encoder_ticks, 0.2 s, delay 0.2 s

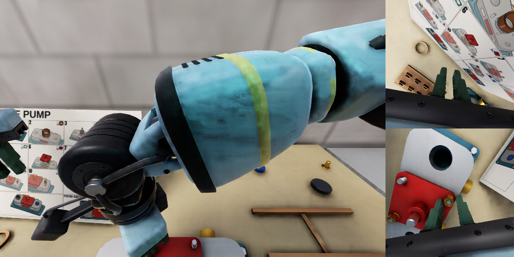R joints 157 -2 -103 104 -59 70 149, 350 85 101, 0 1 -100, 78 62 0, 26. L joints 147 70 -87 109 106 -110 -108, 441 386 186, 1 0 -100, 50 -87 0, 14. Torso joints 305. Base. Camera 236 0 409, 86 0 -51, 0 -100 0
3835,2027,880,3235,1377,2848,3738,26,3726,2846,1053,3288,3257,791,817,14,305,0,0,2048

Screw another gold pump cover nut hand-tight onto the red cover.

3812,2027,901,3233,1355,2877,3599,26,3726,2845,1053,3287,3257,791,817,14,305,0,0,2048
